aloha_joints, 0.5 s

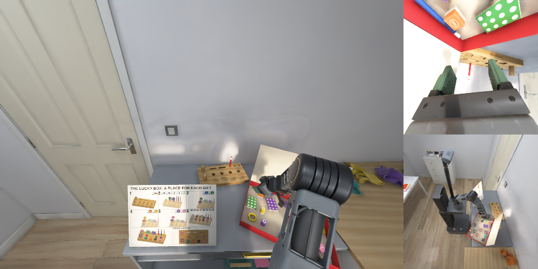R joints 29 38 110 79 29 39, 542 -171 135, 57 21 -79, -59 78 -21, 66. Torso joints 578. Base. Camera 29 167 808, 85 1 -53, 1 -100 0
[0.514, 0.655, 1.922, 1.381, 0.498, 0.674, 0.71, 0.578, 0.000, 0.000, 0.000]

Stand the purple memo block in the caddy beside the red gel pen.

[0.653, 0.687, 2.082, 2.080, 0.591, 0.377, 0.71, 0.578, 0.000, 0.000, 0.000]
